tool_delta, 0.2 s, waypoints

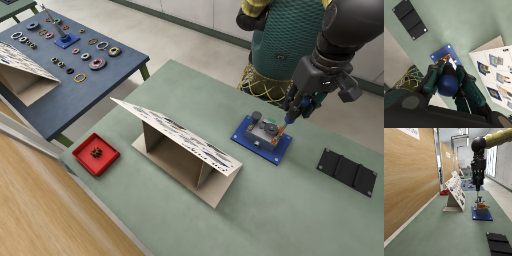R 246 400 294, 1 100 0, -99 1 -10, 27. Base. Camera 674, -7 85 52, 100 8 0

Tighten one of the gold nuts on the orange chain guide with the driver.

R500500502499499503473 B500500500
